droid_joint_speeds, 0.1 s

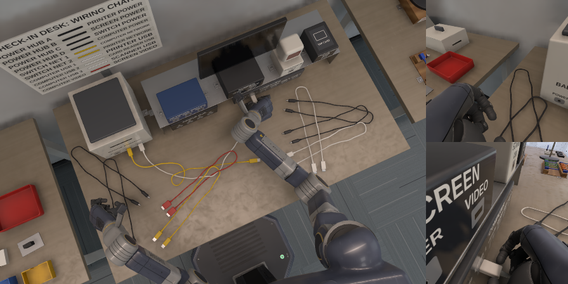R joints 25 32 -51 74 -22 -87 123, 594 -282 774, 50 -3 -87, -1 -100 3, 12, tips 18 28 108, 18 64 109, 6 45 62, -10 43 56, -22 42 50. L joints 2 6 23 121 2 -81 36, 457 332 873, 38 -29 -88, -61 -79 0, 13, tips 17 -27 107, 17 -67 108, 7 -43 74, -10 -40 66, -22 -39 59. Torso joints 538. Base. Camera 302 36 1996, 17 -8 -98, -42 -91 0

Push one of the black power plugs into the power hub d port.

[0.01, 0.00, 0.00, 0.02, 0.00, -0.01, -0.02, 0.89, 0.000, 0.000, 0.000, 0.000, 0.000, 0.000, 0.000, -0.002, 0.021, 0.000, -0.004, 0.019, 0.000, 0.000, 0.015, 0.00, 0.00, 0.00, 0.00, 0.00, 0.00, 0.00, 0.86, 0.000, 0.000, 0.000, 0.000, 0.000, 0.000, 0.000, 0.000, 0.000, 0.000, 0.000, 0.000, 0.000, 0.000, 0.000, -0.001, 0.000, 0.000, 0.00]
